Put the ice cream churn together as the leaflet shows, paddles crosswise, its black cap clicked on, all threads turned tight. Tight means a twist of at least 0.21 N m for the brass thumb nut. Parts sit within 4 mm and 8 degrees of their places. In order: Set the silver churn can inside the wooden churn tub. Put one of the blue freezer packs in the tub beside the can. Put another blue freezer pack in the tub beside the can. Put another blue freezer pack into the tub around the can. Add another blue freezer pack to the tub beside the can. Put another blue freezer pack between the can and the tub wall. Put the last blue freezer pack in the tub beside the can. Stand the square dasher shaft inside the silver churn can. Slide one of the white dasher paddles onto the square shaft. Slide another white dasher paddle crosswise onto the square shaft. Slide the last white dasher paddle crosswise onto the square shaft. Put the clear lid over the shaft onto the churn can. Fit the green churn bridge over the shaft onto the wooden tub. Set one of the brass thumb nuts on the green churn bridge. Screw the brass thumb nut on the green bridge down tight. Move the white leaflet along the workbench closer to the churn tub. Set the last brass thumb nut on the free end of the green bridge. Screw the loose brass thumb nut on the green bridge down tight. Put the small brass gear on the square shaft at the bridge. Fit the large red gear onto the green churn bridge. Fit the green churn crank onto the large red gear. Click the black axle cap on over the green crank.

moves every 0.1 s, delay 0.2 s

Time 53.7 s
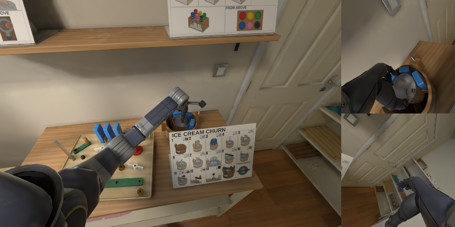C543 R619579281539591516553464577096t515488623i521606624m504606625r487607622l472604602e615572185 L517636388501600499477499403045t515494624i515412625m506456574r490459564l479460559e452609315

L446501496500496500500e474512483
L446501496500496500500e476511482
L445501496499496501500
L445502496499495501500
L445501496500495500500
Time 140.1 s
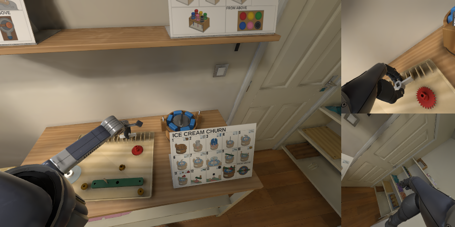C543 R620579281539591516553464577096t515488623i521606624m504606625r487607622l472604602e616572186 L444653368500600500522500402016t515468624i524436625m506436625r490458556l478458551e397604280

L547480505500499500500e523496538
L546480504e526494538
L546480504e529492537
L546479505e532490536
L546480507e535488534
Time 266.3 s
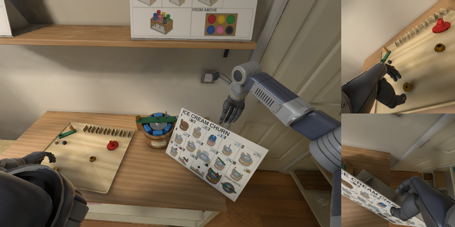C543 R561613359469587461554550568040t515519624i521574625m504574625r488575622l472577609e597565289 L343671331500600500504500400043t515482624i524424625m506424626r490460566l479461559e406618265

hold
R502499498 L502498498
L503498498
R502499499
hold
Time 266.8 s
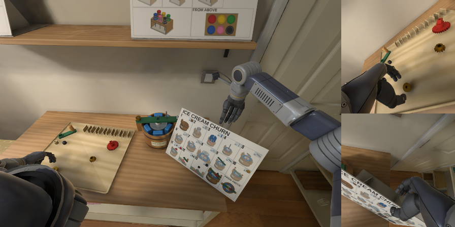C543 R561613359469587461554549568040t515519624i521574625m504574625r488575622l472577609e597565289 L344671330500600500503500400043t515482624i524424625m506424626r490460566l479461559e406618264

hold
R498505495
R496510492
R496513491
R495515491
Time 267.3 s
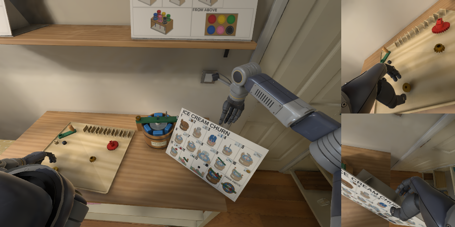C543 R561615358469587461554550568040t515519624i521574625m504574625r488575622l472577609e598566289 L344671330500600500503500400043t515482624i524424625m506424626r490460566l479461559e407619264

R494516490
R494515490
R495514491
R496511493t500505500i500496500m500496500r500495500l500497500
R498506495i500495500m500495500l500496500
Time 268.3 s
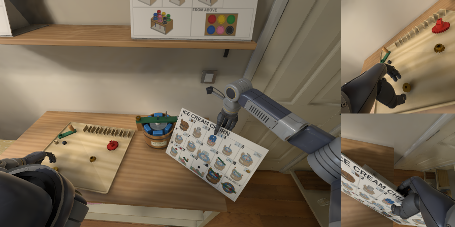C543 R556626352469587461554549568026t515526625i521567625m504568625r488567622l472571609e600573286 L344671330500600500503500400043t515482624i524424625m506424626r490460566l479461559e407619264

Rt500505500i500495500m500495500r500495500l500494500
Rt500504500i500495500m500495500r500495500l500494500
R501500498t500505500i500495500m500495500r500495500l500494500
Rt500505500i500495500m500495500r500494500l500494500
Rt500505500i500495500m500495500r500494500l500494500
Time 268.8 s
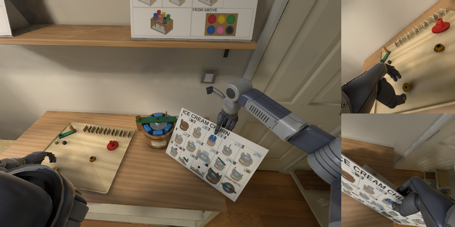C543 R556626352469587461554550568012t515533625i521559625m504560625r488560622l472562610e600573286 L344671330500600500503500400043t515482624i524424625m506424626r490460566l479461559e407619264

Rt500505500i500494500m500494500r500494500l501494500
Rt500505500i500494500m500494500r500500499l501495500
Rt500502500i500497500m500498500r500499499
Rt501513495i499493497m500497498r500497499l500496500
Rt503526488i499487493m501494495r500498499
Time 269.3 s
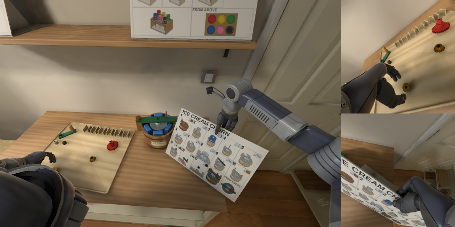C543 R556626352469587461554549568000t515538625i521553626m504553626r487554622l473553610e600573286 L344671330500600500503500400043t515482624i524424625m506424626r490460566l479461559e407619264

Rt504534482i499484491m501492495r501496499
Rl501497499
R500498498i499481491m500490495
R497496495501501499500t504531484i503480491r500496498l502497499e501495500
R494493491503501497500
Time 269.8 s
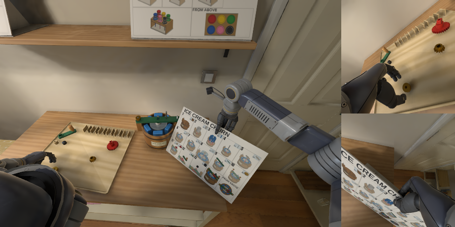C543 R556626352469587461553550569000t515541624i517553625m505553625r488552622l472551610e600573286 L344671330500600500503500400043t515482624i524424625m506424626r490460566l479461559e407619264

R491492488505500496500
R490491486506500496500
R490491485506500496500
R491492485505500496500
R491492486505500496500m501492496r501498499l499499499
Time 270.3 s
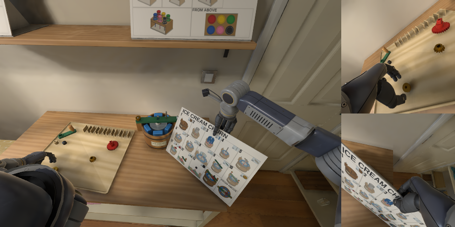C543 R552623347475591468556541572000t516541624i520553626m504552625r487551621l473549609e602572285 L344671330500600500503500400043t515482624i524424625m506424626r490460566l479461559e407619264

R491490486505500496500e500493501
R494488486504500496500e502490500
R497487487504500497500
R500487491502500498500
R503487494t501531484r500499500l501500500
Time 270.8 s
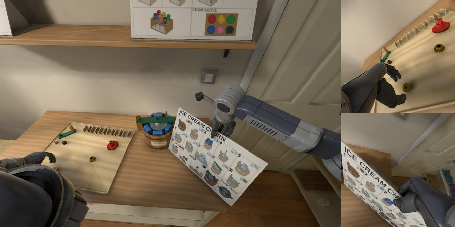C543 R548618340482596477559529575000t517541624i520553626m504552625r488551621l472548608e604568284 L344671330500600500503500400043t515482624i524424625m506424626r490460566l479461559e407619264

R503492497
R502497498
hold
hold
R501498491500497501500
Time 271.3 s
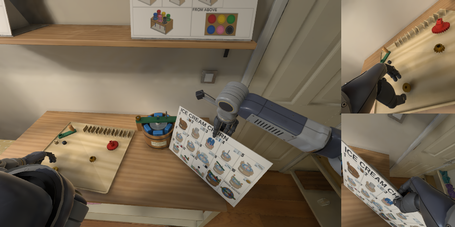C543 R548614339483596478559527576000t517541624i520553626m504552625r488551621l473549609e605566283 L344670330500600500503500400043t515482624i524424625m506424626r490460566l479461559e407619264

R502498483501495501500
R503499478501494501500
R503499476500493501500e513500487
R502499475500490501500
R501499476501488500500t500530484i499479490r500498499
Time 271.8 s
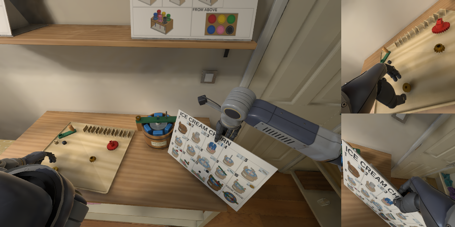C543 R549614332484596478553527580000t517541624i520554626m504552625r488551621l473548609e609568280 L344670330500600500503500400043t515482624i524424625m506424626r490460566l479461559e407619264

R500499478500485500500
R498499481500483500500
R493499486500483501500
R488499490500483501500e499499500
R483499495499484500500e495498507
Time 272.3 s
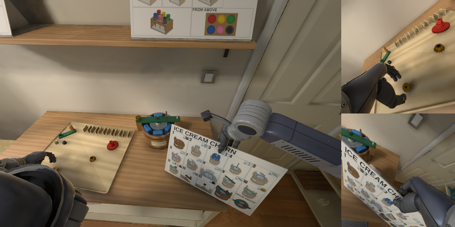C543 R548614320490596475529527592000t516541624i520553626m504552625r488550621l473548609e615569272 L344670331500600500503500400043t515482624i524424625m506424626r490460566l479461559e407619264

R478498499500486500500e490498513
R476499501500488501500e489499514
R476499502500491500500
R477499502500493500500
R478499502500495501500
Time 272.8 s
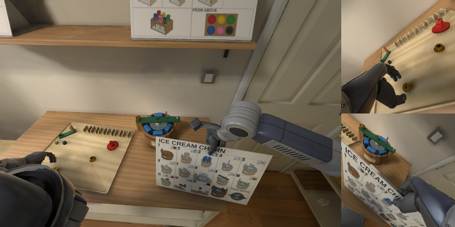C543 R537615319497596473504527596000t516541624i520553626m504552625r488550621l473548609e612569276 L344671331500600500503500400043t515482624i524424625m506424626r490460566l479461559e407619264

R478499502500496501500t499530485
R477499502
R477499502501498500500
R477499502e481494515
R477499502500499500500
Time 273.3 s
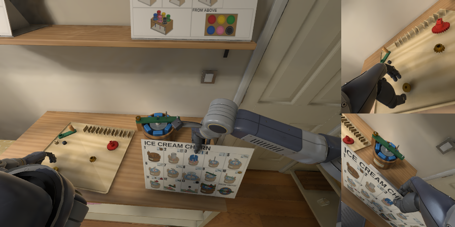C543 R524615321499596472496528596000t516541624i520553626m504552625r488550621l473548609e602569285 L344671330500600500503500400043t515482624i524424625m506424626r490460566l479461559e407619264

R477498502500499500500
R478498502500498501500
R479500502
R482502501501499500500
R487504501
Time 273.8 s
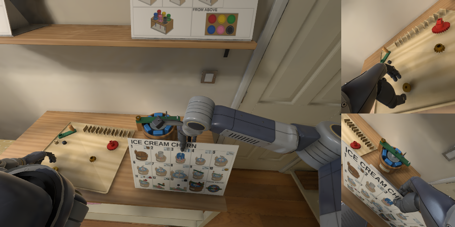C543 R511614323500596472493528596000t516541624i520553626m504552625r488550621l473548609e592567293 L344670330500600500503500400043t515482624i524424625m506424626r490460566l479461559e407619264

R493507500
R499509500
R501508503498500501500
R502508507496500501500e497501501
R502507511495500500500
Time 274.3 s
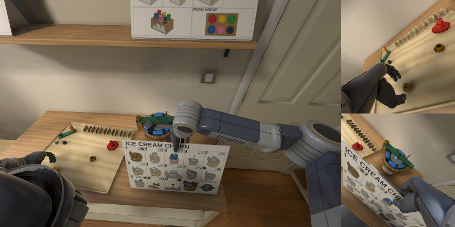C543 R506619325500596473492527596000t516541624i520553626m504552625r488550621l473548609e586569296 L344670330500600500503500400043t515482624i524424625m506424626r490460566l479461559e407619264

R501505514494500500500t498530485i499478490m500492497
R501505514493500501500
R502505512494500501500
R502505511495499500500
R502506510495500500500
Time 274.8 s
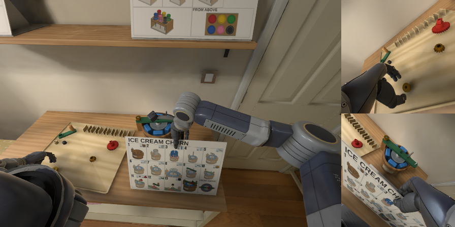C543 R507622332499592462492538592000t516541624i520553626m503552625r488550621l473548609e583570296 L344671330500600500503500400043t515482624i524424625m506424626r490460566l479461559e407619264

R502505508496500501500
R501504506497500501500
R501502505497500500500
R501501504
R501500502
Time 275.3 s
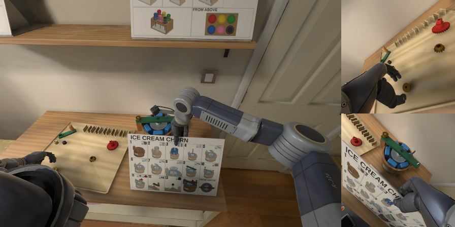C543 R507625337499589454491546588000t516541624i520553626m503552626r488550621l473548609e580572298 L344670330500600500503500400043t515482624i524424625m506424626r490460566l479461559e407619264

R501499500500500500500
hold
R501499498
hold
R501500499
R501502499t498523489i500483492m501494497r500499500
Rt499508497i500494498m500498499r500499500
Rt500499500i501501500m500501500r500501500l500501500
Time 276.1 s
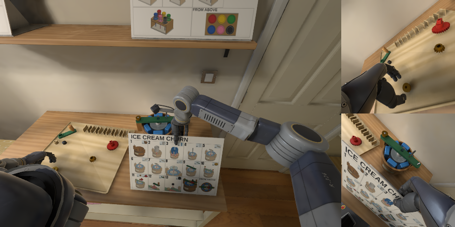C543 R507626338499588453491547588000t516541624i520553626m503552626r488550621l473548609e578573298 L344670330500600500503500400043t515482624i524424625m506424626r490460566l479461559e407619264

R502501498t501498500i502503500m500503500r500503500l500502500
Rt500498500i501504500m500504500r500504500l500504500
Rt500497500i500504500m500505500r500505500l499505500
R501498499t499488500i500511500m500512500r500512500l499515501
R500492502t499481500i500517500m500519500r500516500l500519501
